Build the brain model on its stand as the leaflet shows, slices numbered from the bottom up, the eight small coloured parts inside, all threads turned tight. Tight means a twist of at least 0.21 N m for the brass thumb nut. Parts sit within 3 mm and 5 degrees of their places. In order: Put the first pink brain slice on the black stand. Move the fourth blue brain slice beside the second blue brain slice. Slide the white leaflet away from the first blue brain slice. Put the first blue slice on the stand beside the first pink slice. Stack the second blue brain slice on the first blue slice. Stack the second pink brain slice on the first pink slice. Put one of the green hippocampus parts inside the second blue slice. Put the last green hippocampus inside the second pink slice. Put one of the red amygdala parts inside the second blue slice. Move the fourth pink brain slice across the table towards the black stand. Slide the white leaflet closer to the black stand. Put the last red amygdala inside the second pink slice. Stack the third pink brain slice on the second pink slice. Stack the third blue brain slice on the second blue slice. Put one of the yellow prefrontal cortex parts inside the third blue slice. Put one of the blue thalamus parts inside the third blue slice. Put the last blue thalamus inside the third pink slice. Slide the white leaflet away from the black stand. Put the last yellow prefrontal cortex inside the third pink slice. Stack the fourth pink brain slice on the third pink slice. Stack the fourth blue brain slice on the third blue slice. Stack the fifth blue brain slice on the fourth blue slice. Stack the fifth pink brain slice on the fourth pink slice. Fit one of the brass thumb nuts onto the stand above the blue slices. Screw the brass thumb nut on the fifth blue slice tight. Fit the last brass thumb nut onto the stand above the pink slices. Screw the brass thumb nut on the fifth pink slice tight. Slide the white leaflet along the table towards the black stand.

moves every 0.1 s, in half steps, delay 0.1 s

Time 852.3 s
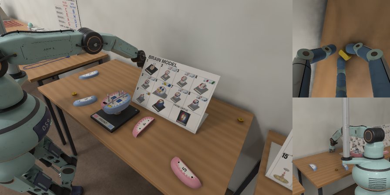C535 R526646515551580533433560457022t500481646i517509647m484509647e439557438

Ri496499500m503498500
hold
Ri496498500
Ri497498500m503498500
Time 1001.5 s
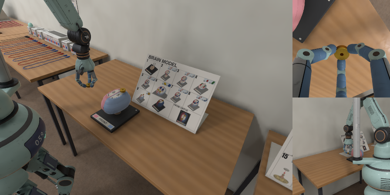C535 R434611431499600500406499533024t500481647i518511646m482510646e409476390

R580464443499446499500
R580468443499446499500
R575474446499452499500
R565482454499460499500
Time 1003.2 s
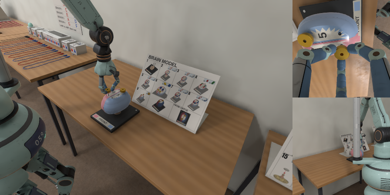C535 R460607413500600499402499479024t500481647i518511646m482510646e418476380

R500510500
R500510500
R500510500
R500510500
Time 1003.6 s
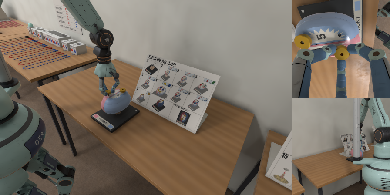C535 R460609413499600499402499479024t500481647i518511646m482510646e419477381

R500508500
R500506500
hold
hold
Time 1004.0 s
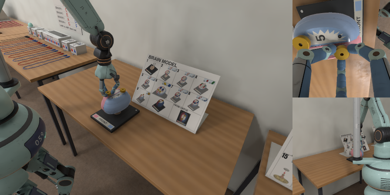C535 R460611413500600499402499479024t500481646i518511646m482510646e420478382

R500500500500544500500t500513494i484488491m515492492
R500500500501588499500t500521489i475483483m524487485
R499500499501602499500t500524486i470482479m528484481
R499500499500604500500i469483478m527483481
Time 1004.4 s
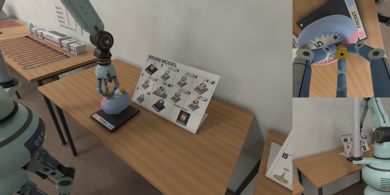C535 R460611413500600499402500520023t500481646i519510646m484511645e420478382

R500500500500606500500t500525486
R499500501501606499500
R499500501501604499500
R499500501500606500500
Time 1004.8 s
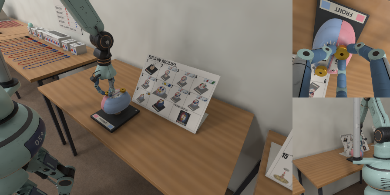C535 R460611412500600499454501589023t500481646i518510646m484511645e420477382

R499500501500606500500
R500500503501606499500
R500500503501606499500
R500500503501604499500
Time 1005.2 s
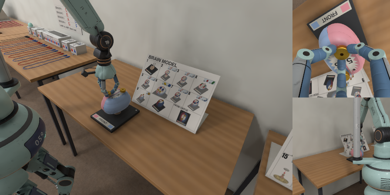C535 R460611412500600499530501595023t500481646i518510646m483510645e420478382

R500500503501606499500
R500500503501606499500
R503500503501606499500
R503500503501604499500
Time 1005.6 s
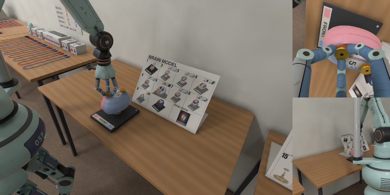C535 R460611412499600499589501545023t500481646i518510646m483510645e420478382

R503500503500604497500
R503500503500606497500
R503500503501606499500
R504500501501604499500
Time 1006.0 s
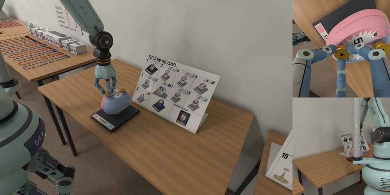C535 R459611412499600498595500469023t500482646i517511646m483510645e420478382

R504500501501606499500
R503500500500606497500
R503500500500606497500
R503500500501606499500
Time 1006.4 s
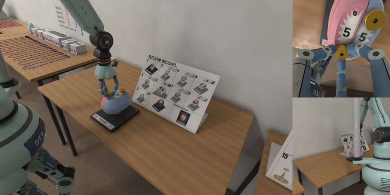C535 R459611413500600498553499415023t500481646i517510646m483510645e420478382

R503500500501604499500
R503500500499604499500
R503500500499606499500
R501500499500600497500
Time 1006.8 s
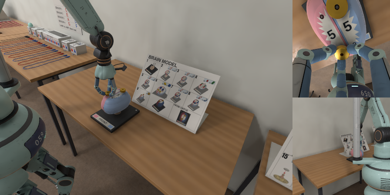C535 R460611413499600498478498403023t500482646i517511646m483510645e420478382

R501500499501562499500t501524486i471482479m527483481
R501500499500522500500
hold
hold
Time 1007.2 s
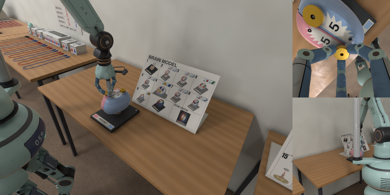C535 R460611413500600499443499418023t500482646i517511646m483510645e420478382

Rt501519490i477486485m521487487
Rt500507497i492495496m508495496
R501500499500498500500t500499500i501500500m499500500
R501500499500490500500t500497500i503501500m498501500
R500500500499450501500t500497500i503502500m498502500
R500500500499406501500
R500500500499386501500t500499500i501501500m499501500
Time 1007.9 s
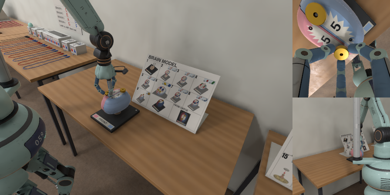C535 R460611413500600499457498410029t500478646i520512646m480511646e420478382

R500500500500382500500t500498500
R500500500501382501500t500498500
R500500500499382501500t500498500i501500500
R500500500499384501500m499500500
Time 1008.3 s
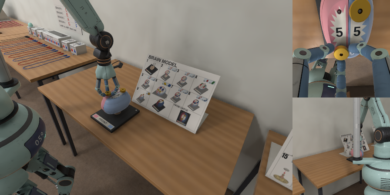C535 R460611413500600499541499409032t500476646i521513646m479512646e420478382

R500500500499384501500t500499500
R500500500499384501500
R500500500500382503500
R500502500500382503500
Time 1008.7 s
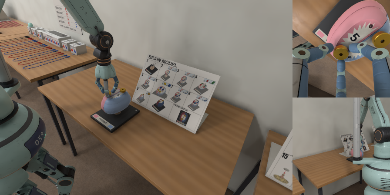C535 R460611413500600498596499473034t500475646i522513646m479512646e420478382

R500502500499384501500
R500500500499382501500
R500500500499382501500
R500500500499382501500
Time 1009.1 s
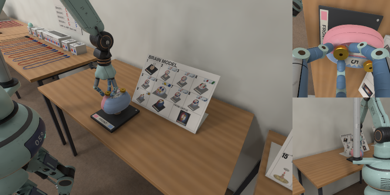C535 R460611413500600498582501558034t500475646i522513646m478512646e420478382

R500500500500382503500
R500500500500384503500
R500500500500382500500
R500500500500382500500
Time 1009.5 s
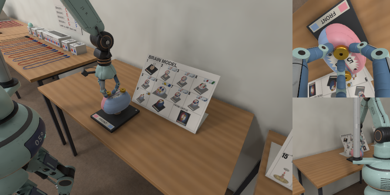C535 R460611413499600499497501600034t500475646i522513646m478512646e420478382

R500500500499382501500
R500500500499384501500
R500500500499384501500
R500500500499382501500
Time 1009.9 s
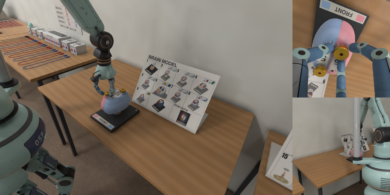C535 R460611413500600499428501569034t500475646i522513646m478512646e420478382

R500500500499382501500
R500500500500382500500
R500500500501390501500
R500500500499432501500
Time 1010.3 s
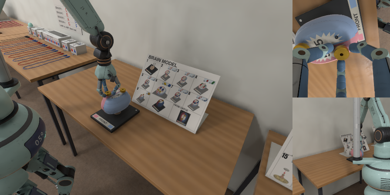C535 R460611413500600498401500488034t500475646i522513646m478512646e420478382

R500500500500474500500
R500500500
hold
Rt500505500i497498500m503498500
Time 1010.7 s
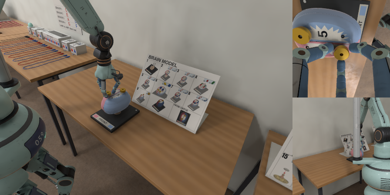C535 R460611413500600499409499458034t500475646i522513646m478512646e420478382

hold
R500500500500502500500i497498500
Rt500505500i497498500m504498500
Rt500499500i496498500m499501500
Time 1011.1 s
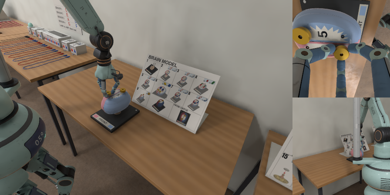C535 R460611413500600499409499459028t500479647i519511646m480511646e420478382

Rt500505498i494496498m506497498
R500500500500510500500t500515493i483490490m518490490
R500500500500548500500t500519491i479488487m523487487
R500500500500586500500
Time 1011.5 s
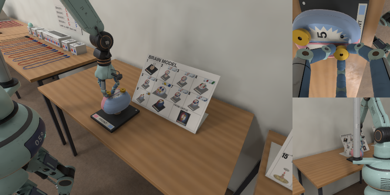C535 R460611413500600499406499466024t500481646i518510646m482510646e420478382

R500500500500604500500t500518491i477489487m522487487
R500500500501610499500t500520489i474487484m524485484
R500500500500610497500t500522488i472486481m526483482
R500500500499610499500t500523486i470485479m528483480
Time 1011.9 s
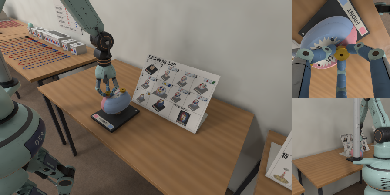C535 R460611412500600499414501551023t500481646i518509646m483510646e420478382

R499500501500608500500t500523487i471485480
R501498501501610499500
R501498501501610499500
R500498503501610499500
